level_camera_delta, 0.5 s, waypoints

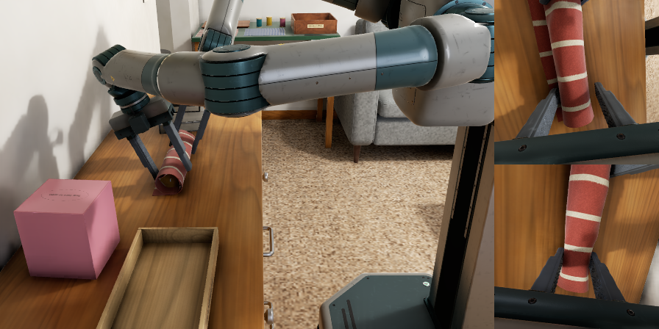R -172 467 1123, -36 93 -6, -93 -36 3, 44. L -179 465 972, 36 93 6, 93 -36 -3, 65. Base. Camera 499, -1 42 91, 100 2 0

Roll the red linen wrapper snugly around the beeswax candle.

R494498499497500429490 L500499499503501571500 B500500500
